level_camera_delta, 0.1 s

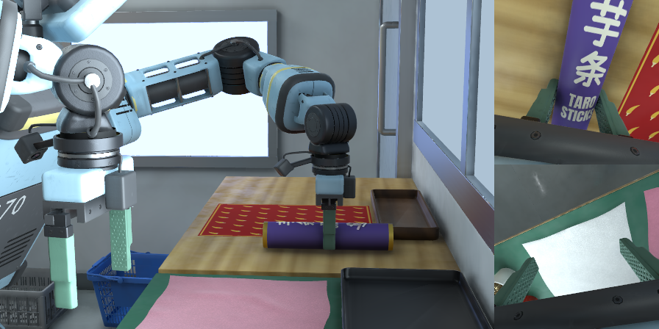R -163 254 753, 0 100 0, 29 0 96, 110. L 143 370 1296, 0 100 1, 12 -1 99, 48. Base. Camera 391, 0 18 98, 100 1 0

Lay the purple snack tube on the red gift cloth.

L500487500500500500496 B500500500
